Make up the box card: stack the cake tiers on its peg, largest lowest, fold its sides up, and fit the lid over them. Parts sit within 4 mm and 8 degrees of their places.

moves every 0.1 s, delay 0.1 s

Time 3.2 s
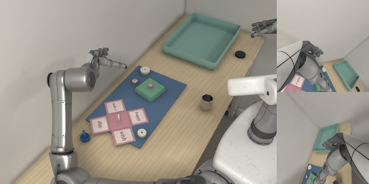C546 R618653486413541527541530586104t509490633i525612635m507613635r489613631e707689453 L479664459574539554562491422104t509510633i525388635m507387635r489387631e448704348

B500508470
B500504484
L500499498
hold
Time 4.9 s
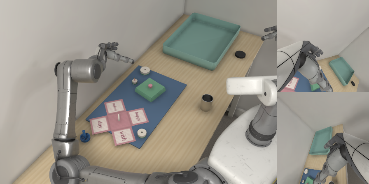C546 R626653482415542533547530583071t509490633i516608636m507547581r489543576e713689440 L485664466578539549556491418104t509510633i525388635m507387635r489387631e446704360

Li498500500m499509500r500503500
Li496500500m499532493r499526500
Li493500500m499556471r499558481
Li493500500m500552453r500563454
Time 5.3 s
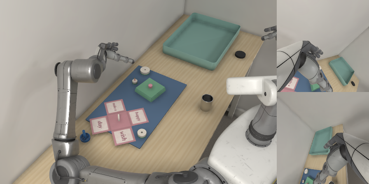C546 R626653482415542533547530583071t509490633i516608636m507547580r489544572e713689440 L485664466578539549556491418100t509510633i523387635m506400635r488394632e446704360

Lm502531454r501540446
Lr502514463
hold
Lm500501497r501501493
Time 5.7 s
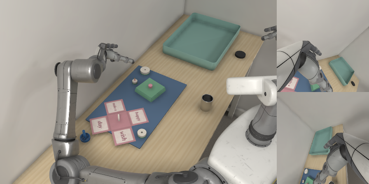C546 R626653482415542533547530583071t509490633i516608636m507547580r489544572e713689440 L485664466578539549556491418074t509510633i516388634m507452583r489456579e446704360

Lr500499495
L500500498
L496508499499500503500
L485526499498500511500e495498487
